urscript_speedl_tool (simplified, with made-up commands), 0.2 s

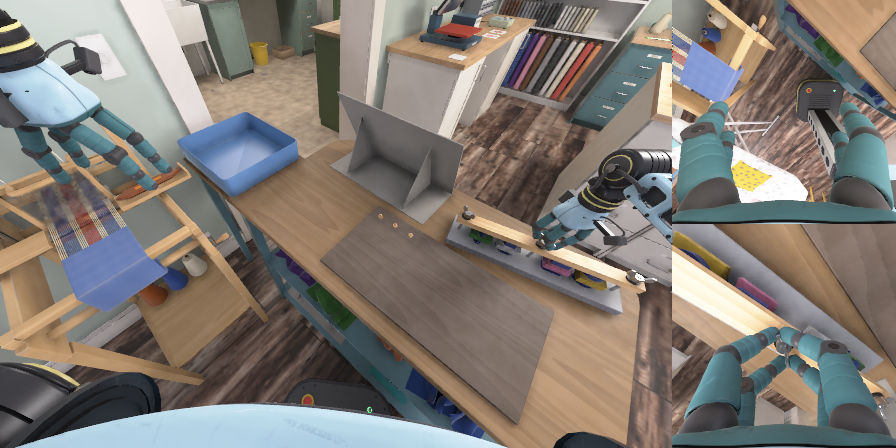R 526 479 328, 0 100 0, -100 0 -8, 0, tips 18 -12 131, 19 2 129, -19 11 131, -19 -3 129. L -325 215 270, 0 100 0, 99 0 -11, 112, tips 19 66 131, 19 -66 131, -19 -66 131, -19 66 131. Base. Camera 578, 0 78 62, 100 0 0

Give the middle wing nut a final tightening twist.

right: speedl(in_tool([0.000, 0.000, 0.000, 0.00, 0.00, 0.00]), a=5)
right: rq_move(255)
right: set_thumb([0.000, 0.000, 0.000])
right: set_index([0.000, 0.000, 0.000])
right: set_middle([0.000, 0.000, 0.000])
right: set_ring([0.000, 0.000, 0.000])
left: speedl(in_tool([0.000, 0.000, 0.000, 0.00, 0.00, 0.00]), a=5)
left: rq_move(0)
left: set_thumb([0.000, 0.000, 0.000])
left: set_index([0.000, 0.000, 0.000])
left: set_middle([0.000, 0.000, 0.000])
left: set_ring([0.000, 0.000, 0.000])
set_base([0.000, 0.000, 0.00])
